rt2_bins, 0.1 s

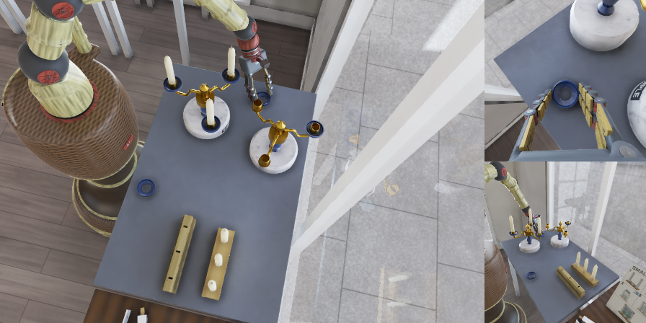R 576 381 29, 41 -23 -88, -50 -87 0, 61. Camera 762 -411 1247, -11 38 -92, 92 39 5

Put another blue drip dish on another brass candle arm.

0 128 128 128 129 127 128 156
